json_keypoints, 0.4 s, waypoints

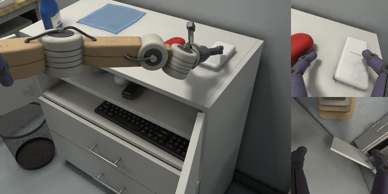R 279 55 1127, 0 0 -100, 0 100 0, 126, tips 0 -74 146, 0 74 147. L 684 574 839, 50 77 -39, 86 -46 21, 91, tips 0 54 146, 0 -54 147. Camera 410 -196 1340, 9 76 -65, 99 -16 -5
{"right": {"points": [278.6, 55.2, 1246.7, 278.8, -18.0, 1126.8, 278.8, 128.1, 1126.6], "thumb": [0.0, -74.4, 146.1], "index": [0.0, 73.6, 146.7]}, "left": {"points": [623.1, 481.9, 886.1, 731.7, 548.6, 850.7, 635.6, 599.9, 827.7], "thumb": [0.0, 54.0, 146.4], "index": [0.0, -54.0, 147.1]}}

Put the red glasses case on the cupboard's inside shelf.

{"right": {"points": [278.8, 55.0, 1246.7, 279.0, -18.2, 1126.8, 279.0, 127.9, 1126.6]}, "left": {"points": [584.5, 473.1, 921.8, 697.3, 530.4, 883.0, 605.6, 591.7, 867.0], "thumb": [0.0, 54.1, 146.3], "index": [0.0, -54.2, 147.0]}}
